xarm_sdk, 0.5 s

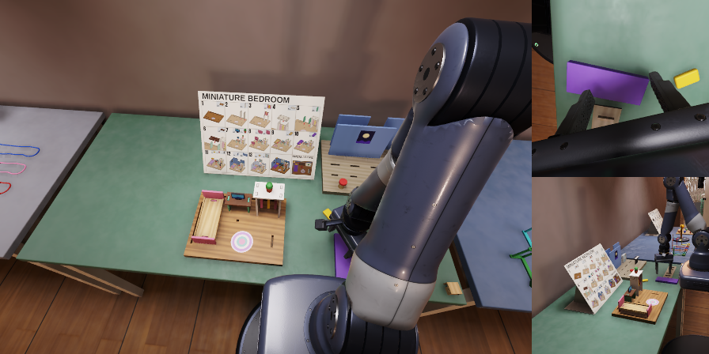R 292 -29 84, 0 1 -100, 88 48 1, 76. Base. Head 5 55. Camera 12 160 787, 57 5 -82, 10 -100 0
arm.set_servo_cartesian([292.3, -29.0, 83.9, 179.6, -0.5, 118.6])
arm.set_gripper_position(589)
base.move(0.0, 0.0, 0.0)
head.move(5.5, 55.2)

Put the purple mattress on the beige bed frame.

arm.set_servo_cartesian([286.3, -161.5, 51.8, 179.9, -0.1, 95.5])
